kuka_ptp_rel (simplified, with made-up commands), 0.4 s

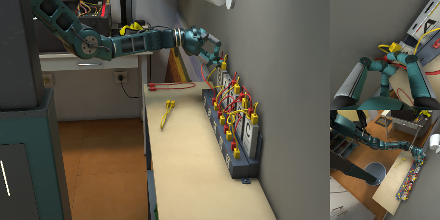R joints 57 31 55 -106 -36 -75, 320 -618 173, -3 -83 -56, 2 56 -83, 13, tips 0 16 118, 12 7 149, -11 7 149. Torso joints 719. Base. Camera -957 -283 688, 87 -10 -48, -11 -99 0

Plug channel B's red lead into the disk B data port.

PTP_REL {A1 -0.12, A2 -1.34, A3 4.71, A4 4.36, A5 0.77, A6 -5.39}
GRIP(0.0)
